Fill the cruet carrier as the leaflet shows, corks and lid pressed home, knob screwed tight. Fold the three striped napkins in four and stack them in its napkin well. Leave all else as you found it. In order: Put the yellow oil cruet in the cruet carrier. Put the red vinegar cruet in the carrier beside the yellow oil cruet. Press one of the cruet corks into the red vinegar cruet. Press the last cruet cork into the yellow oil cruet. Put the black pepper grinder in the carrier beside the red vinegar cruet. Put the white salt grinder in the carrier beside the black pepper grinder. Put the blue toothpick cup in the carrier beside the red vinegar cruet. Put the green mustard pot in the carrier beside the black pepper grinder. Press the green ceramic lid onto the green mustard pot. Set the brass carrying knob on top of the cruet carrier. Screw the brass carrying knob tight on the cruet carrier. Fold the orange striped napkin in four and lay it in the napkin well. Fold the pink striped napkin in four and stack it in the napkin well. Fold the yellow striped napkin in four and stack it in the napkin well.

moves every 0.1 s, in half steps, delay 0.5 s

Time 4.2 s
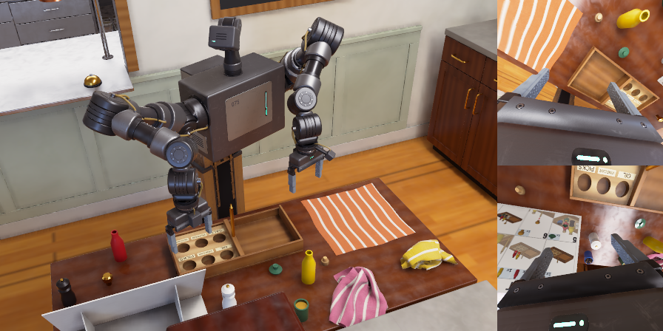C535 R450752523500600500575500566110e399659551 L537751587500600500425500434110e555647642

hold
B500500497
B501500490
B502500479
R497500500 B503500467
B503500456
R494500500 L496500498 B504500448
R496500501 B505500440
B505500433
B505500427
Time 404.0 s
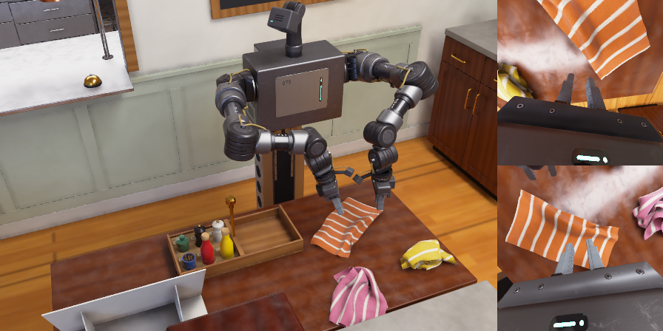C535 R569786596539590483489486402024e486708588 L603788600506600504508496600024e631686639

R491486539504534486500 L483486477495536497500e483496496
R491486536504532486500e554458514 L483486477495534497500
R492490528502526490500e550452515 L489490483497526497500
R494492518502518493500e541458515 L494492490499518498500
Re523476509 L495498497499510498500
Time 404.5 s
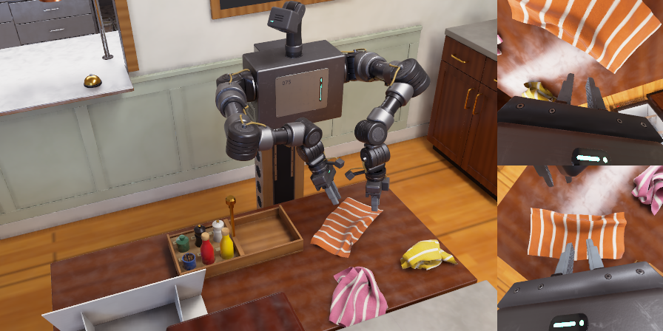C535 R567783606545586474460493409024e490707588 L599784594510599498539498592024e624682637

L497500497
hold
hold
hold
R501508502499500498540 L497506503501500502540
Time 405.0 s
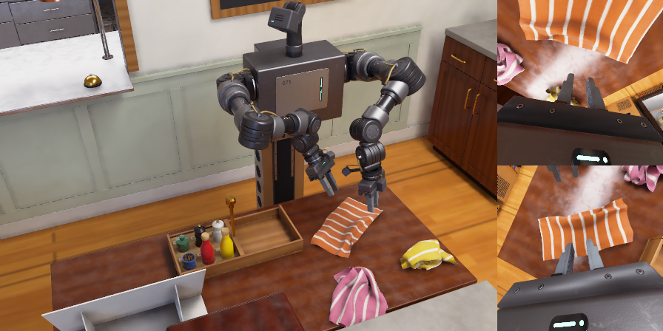C535 R565780612546582466441500419024e500698591 L596782590512599493559499581024e621681637

R501518502496500495540 L494516505503500503540
R502534499495500491540 L487532509504498505540
R503544495492500488540 L483544511504498507540
R504554492490500485540 L479554512505498509540
R505558493489498483531 L479558512506500510540
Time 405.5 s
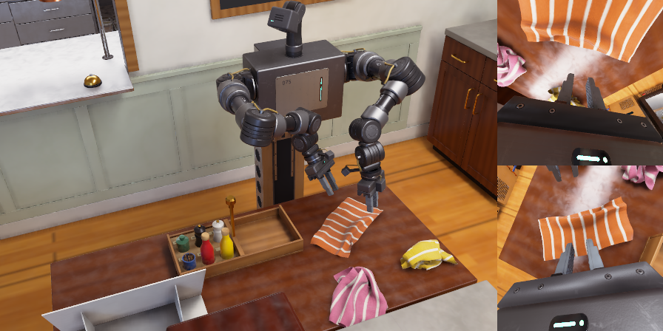C535 R565780612546582466441500419024e500698591 L595782590512599492560499580024e621681637

R505558496489498483500 L478556514508500509532
R502556496490498485500 L478554514508498509500
R499548496491498487500e401610508 L481548511505498506500
R499538496492500491500e407596511 L488542508502498506500
R503528497495500494500e431570514 L494534505
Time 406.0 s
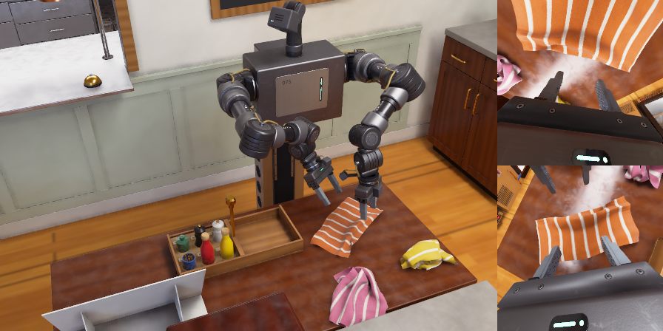C535 R566790611553576461441500419091e497715590 L592791593507600496559499581076e622690635

R504524499e449552514 L498528504
R506522500499498496500e462534511 L500526503
R503522500499498496500 L498526501
R502520499499500496500 L497524500
R502518499497500497500 L497524503
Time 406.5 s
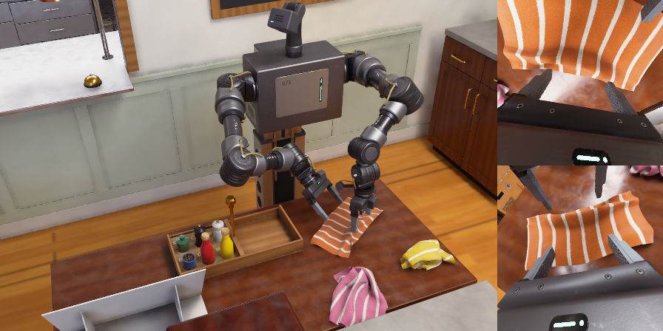C535 R566802610560567456442499419100e478739592 L588803595501600501558499581101e622699633

R503514500 L498518501e502522499
R503510500 L501512502e506520500
R502504499 Le508514501
R500502500
hold
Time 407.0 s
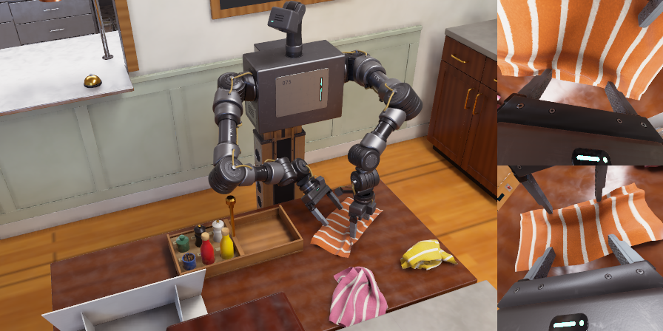C535 R567808610561565456442500419100e472746594 L587809595500600501558499582101e621704632

hold
hold
hold
R500500500 L500502500
R500502500 L500504500
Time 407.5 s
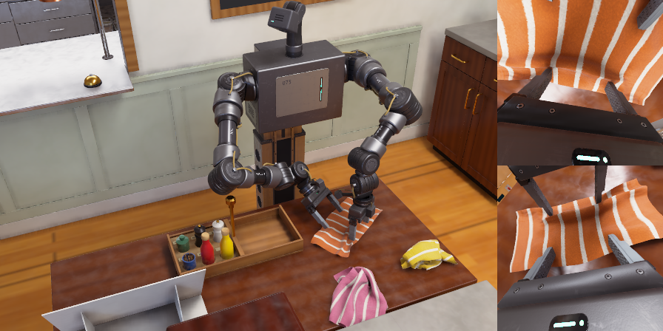C535 R567810610562565455442499419100e472746594 L587812596500600500558499582101e622707632

R500506500 L498506501
R500506500 L500506500
R500508500500500500500 L500506500
L500506500
hold
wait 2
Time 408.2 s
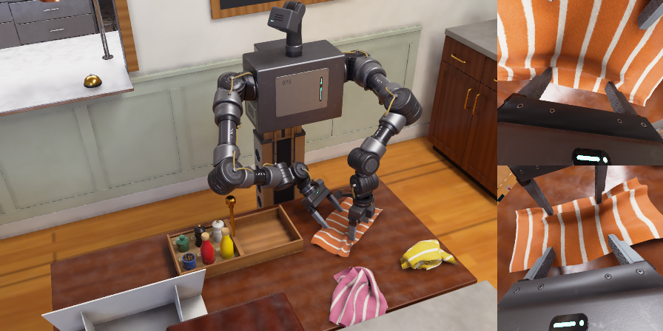C535 R567810610562565455442500419100e472747595 L587812596500600500558500582100e622707632

R500506500501500502497 L500506500502500499497
R500506500501500502496
R500506500500500500508
R500506500500500500497
L501506502503502500497
hold
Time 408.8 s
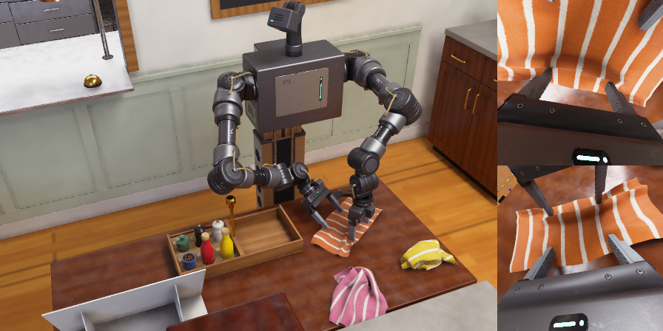C535 R567810610562564455442500419100e472747595 L587812596500600500558500582100e622707632

R500508500501500502497 L501506502502500499497
hold
R500506500501500502497 L501506502502500499497
hold
R500506500501500502497 L501506502503500500497
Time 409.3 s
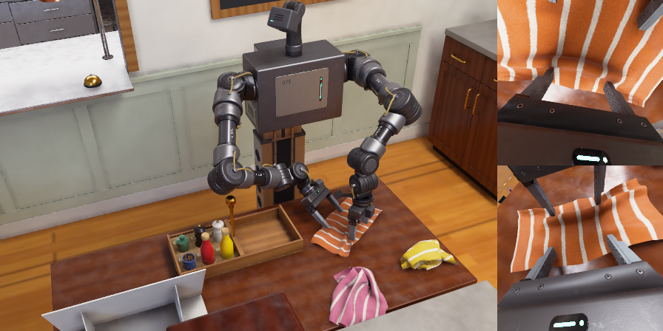C535 R567810610563564455442500419094e472747595 L587812595500600500558500581095e622707632

hold
R498506501501500502497 L501506502502500499497
hold
R499508498501498502497 L501506502502500499497
hold
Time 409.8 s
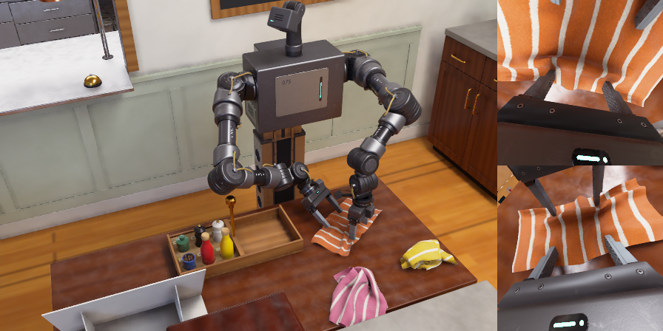C535 R567810610562564455441500419085e472747595 L587812595500600500558500581086e622707632

R499506498500500500497 L501508502503500500497
hold
R500508500500500503497 L503506500502500499497
hold
R500506500501500502497 L501506502502500499497
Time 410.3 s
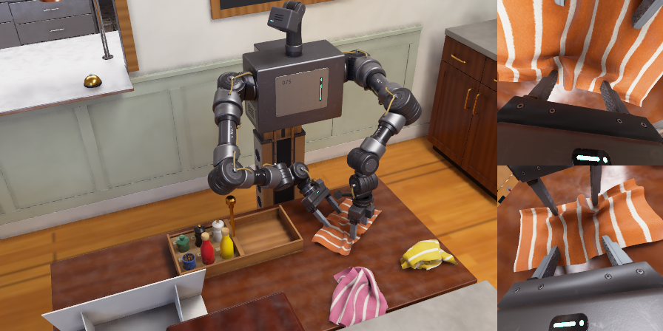C535 R567810610562564456442500419080e472747595 L587812595500600500558500581081e622707632

hold
R499506498501500502497 L501508502502500499497
hold
R497508500500500500497 L501506502502500499497
hold
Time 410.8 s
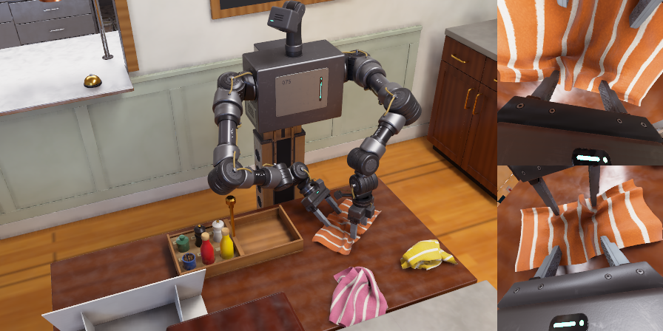C535 R567810610562564455442500419071e472747595 L587812595500600500558500581072e622707632

R500506500500500503497 L503506500503500500497
R500508500
R500506500501500502497 L501506502500500500497
hold
R499508498501500502497 L501508502502500499497
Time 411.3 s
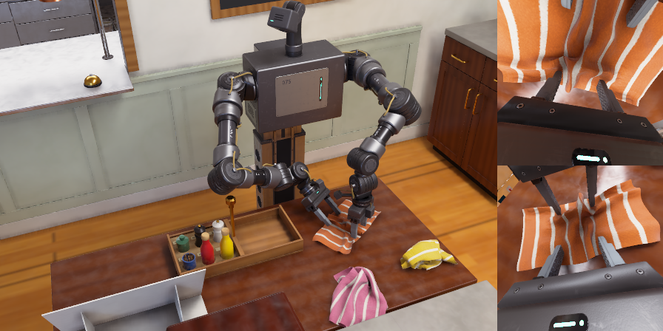C535 R567810610563564455442500419065e472747595 L587812595501600500558500581067e621707632

L501506502
R497508500500500503497 L501506502503500500497
hold
R500506500501500502497 L503508500500500500497
hold
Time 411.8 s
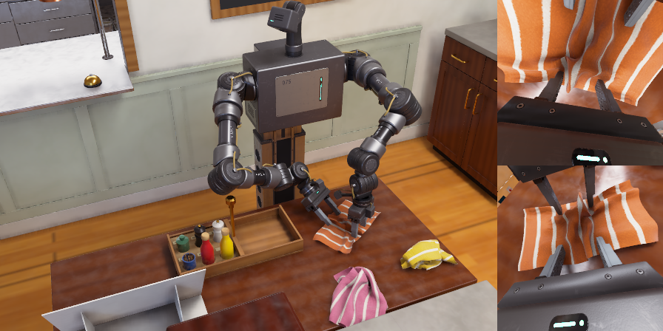C535 R567810610562564455442500419057e472747595 L587812596500600500558500581058e622707632

R499508498500500500497 L501506502502500499497
hold
R499506498500500503497 L502506499502500499497
hold
R500508500501500502497 L501506502500500500497
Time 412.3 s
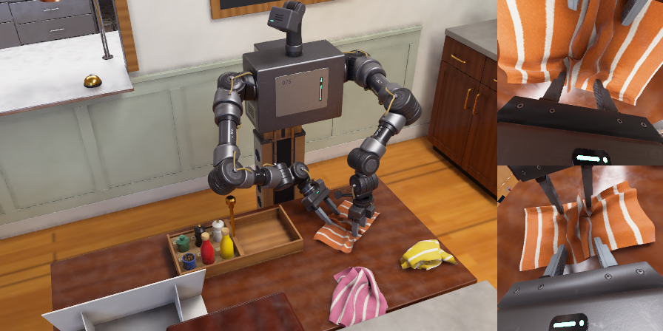C535 R567810610562564455442500419051e472747595 L587812596500600500558500581053e622707632

hold
R497506500501500502497 L501506502503500500497
hold
R499508498501498502497 L503508500502500499497
hold
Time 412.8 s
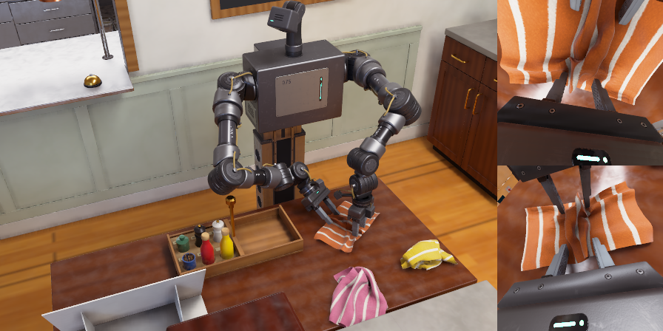C535 R567810610562564455441500419043e472747595 L587812595501600500559500581044e622707632

R500506500500500500497 L501506502500498500497
hold
R500508500500500503497 L503506500502500499497
hold
R499506498501500502497 L501508502502500499497
